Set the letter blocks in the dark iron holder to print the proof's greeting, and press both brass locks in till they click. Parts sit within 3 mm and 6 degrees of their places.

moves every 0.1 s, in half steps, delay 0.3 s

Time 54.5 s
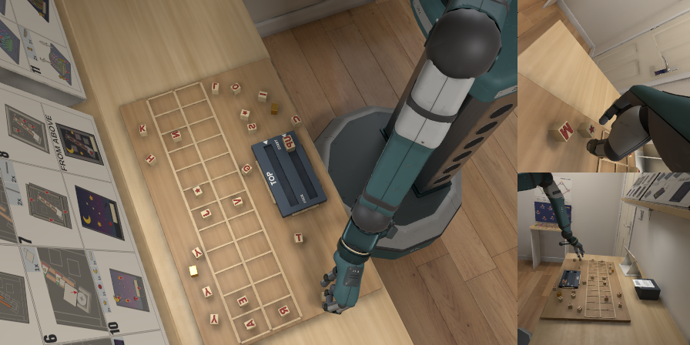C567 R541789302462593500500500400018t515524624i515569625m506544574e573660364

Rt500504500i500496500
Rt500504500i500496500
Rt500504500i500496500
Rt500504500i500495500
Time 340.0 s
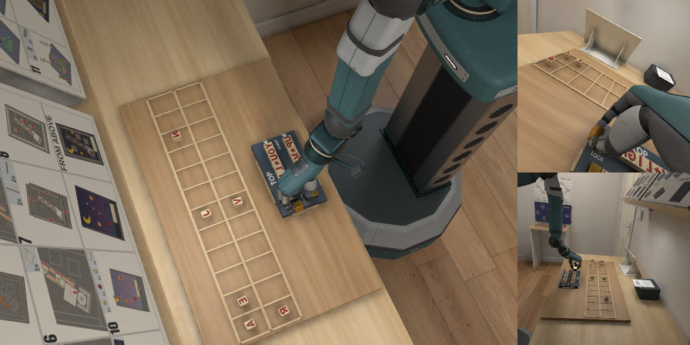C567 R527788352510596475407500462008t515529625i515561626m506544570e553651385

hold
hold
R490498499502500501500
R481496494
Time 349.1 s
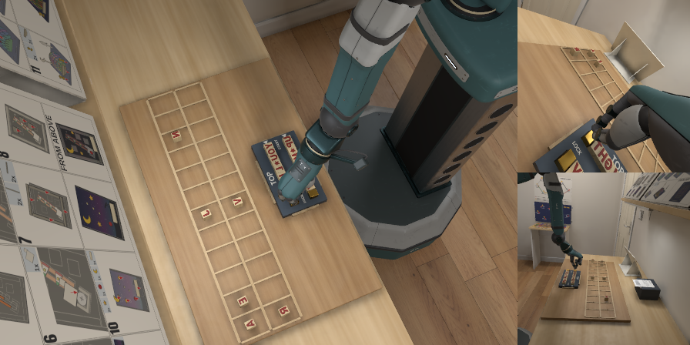C567 R525785355500600500426500433000t515541624i522549625m506545562e554646387

R548504519501496498500t500502499i496499499m500500501
R532510512m500499503
R511514504m500498505
R502514501t501503499m500499504
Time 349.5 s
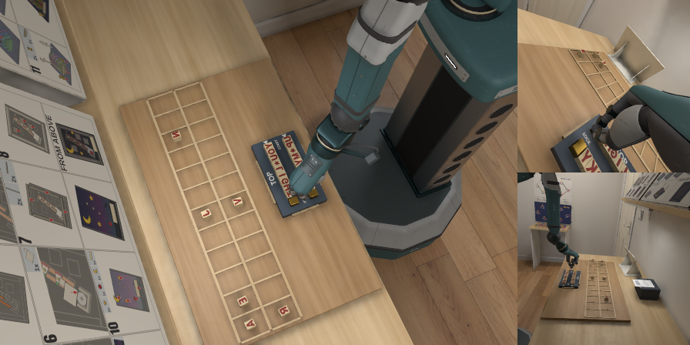C567 R532785358500600500427500431000t515541624i521550625m506545562e556644386

R500510500
R500510500
R500510500m500500501
R500512500t501508498i501493498
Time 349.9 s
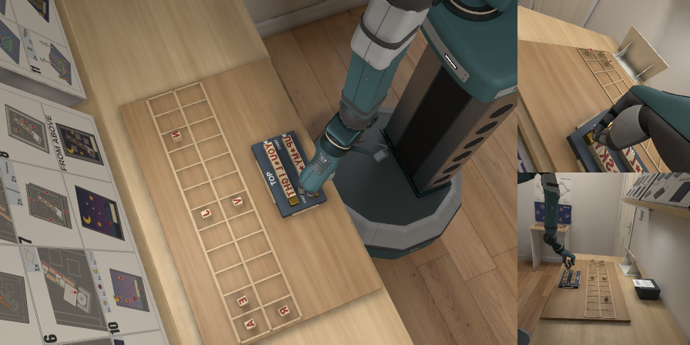C567 R536787359501600500428501431000t514540624i517551625m506544566e556646384

R499516502t502513496i502488495m500500499
R499518502i502487495m500500497
R499522502
Rm500501497
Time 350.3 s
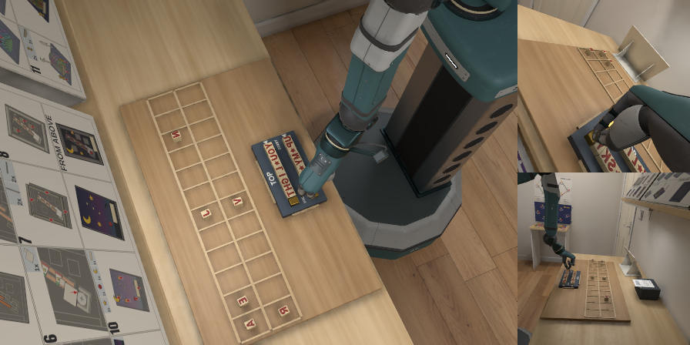C567 R536788359501600500428501431000t514540624i517551625m506544568e556647384

R498520499t502513496i500488495
R498510499
R498500499
R497490501
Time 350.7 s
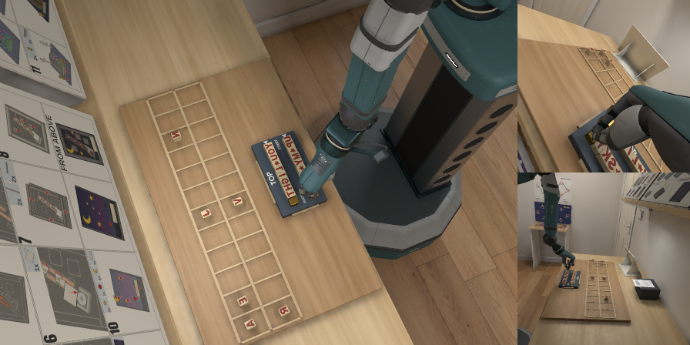C567 R536788359501600500428501431000t514541624i520549625m506544564e556647384

R499482502m500500499
R499484502
hold
hold
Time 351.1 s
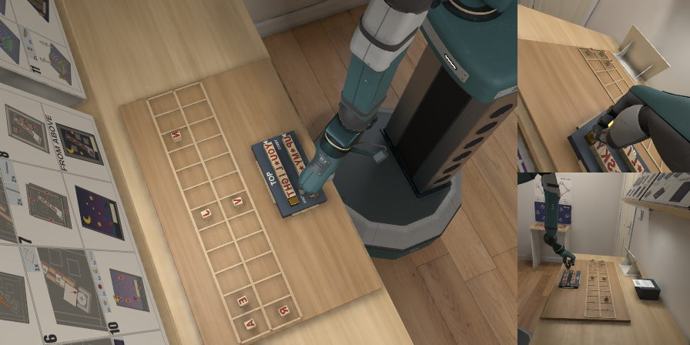C567 R536787359501600501428501431000t514542624i520549625m506545563e556646384

R500500500
R502494501t503512496
R500474500t502505498i498494497m500499503
R499448502t501499499i498500499m500498507
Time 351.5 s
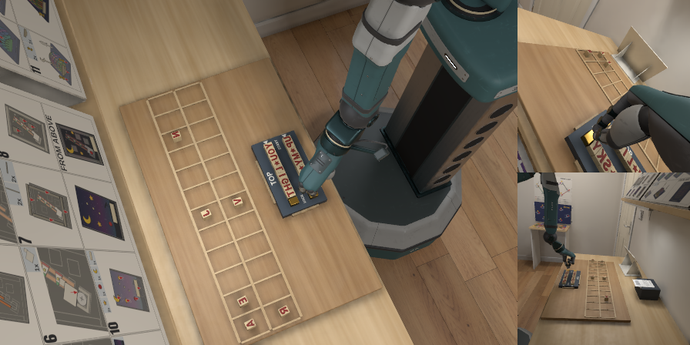C567 R536785359501600500428501431000t514542624i520549625m506545562e557644385

R495420509499502502500t501482500i498518501m500500508
R489406522499506502500t501470501i498533501m500501507
R478414543500512500500t501462500i498541500m500500506
R467432565500520500500t501466500i499539497
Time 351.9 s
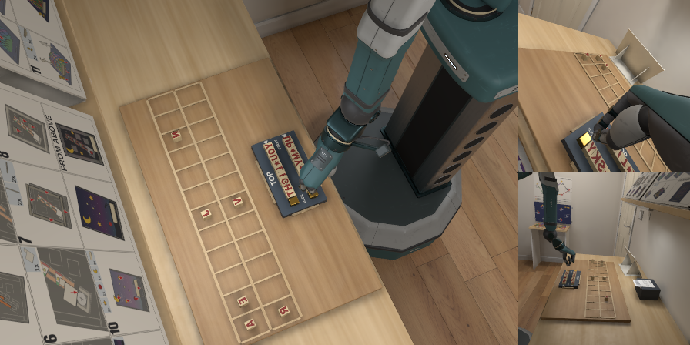C567 R536780359501600500428501431000t514540624i518551625m506544566e559639388

R458458583500526500500t501475498i500525497
R455480593500528500500t500485498
R458496583502524501500t500494498
R465504565502518501500
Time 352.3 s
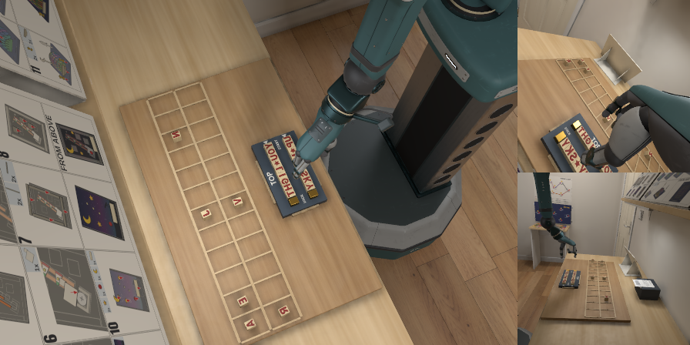C567 R531762368500600499422499437052t515502625i515594626m506543574e566623401

R480506538502510501500
R493504517500504500500
hold
R497500503
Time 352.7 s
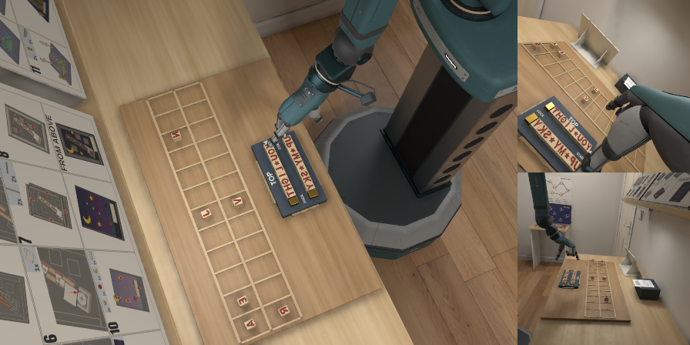C567 R523759384500600499412499452073t515487623i516606624m506543575e563621410

hold
R499500502500500500500
R500500500
hold
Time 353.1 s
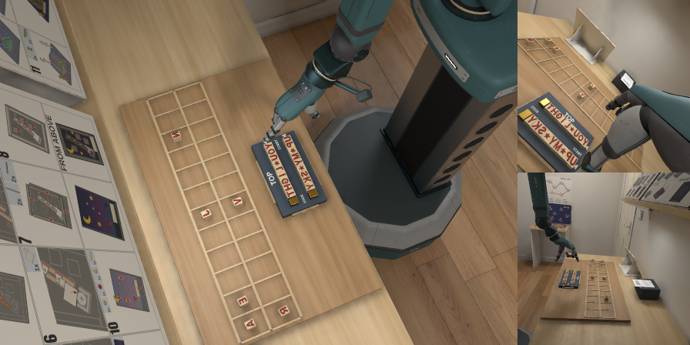C567 R522760386500600500411499453072t515488623i516606624m506543575e562621411

hold
hold
hold
hold
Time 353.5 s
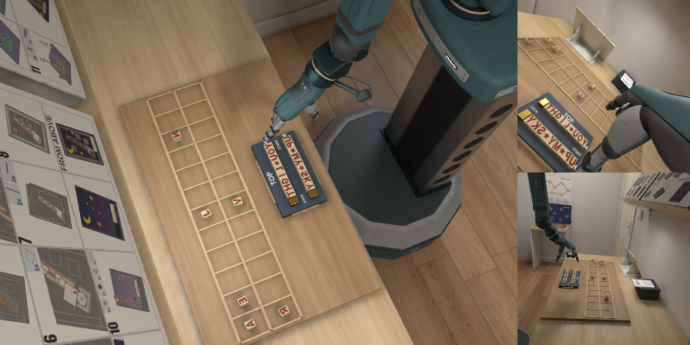C567 R522760386499600500411499454072t515488623i516606624m506543575e562621411

hold
hold
hold
hold
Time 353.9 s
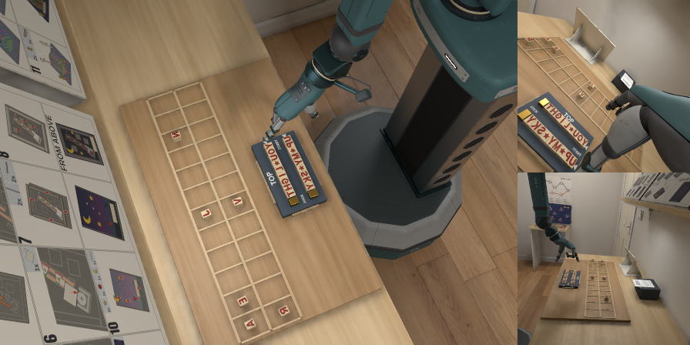C567 R522760386499600500411499454072t515488623i516606624m506543575e562621411

done
